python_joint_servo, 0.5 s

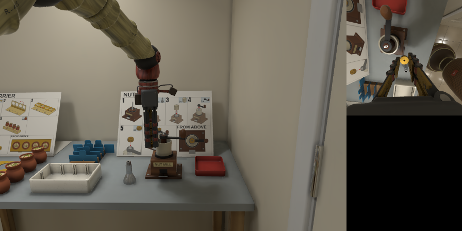R joints 2 23 23 71 0 63 -119, 703 -23 149, 1 0 -100, -89 -46 0, 25. Torso joints 115. Camera -50 -372 444, 91 32 -25, 33 -94 -2
arm.servo_j([0.033, 0.402, 0.397, 1.235, -0.004, 1.094, -2.085])
arm.gripper.move(0.025)
torso.move(0.115)

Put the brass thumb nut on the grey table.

arm.servo_j([0.006, 0.324, 0.519, 1.409, -0.006, 0.886, -1.039])
arm.gripper.move(0.015)
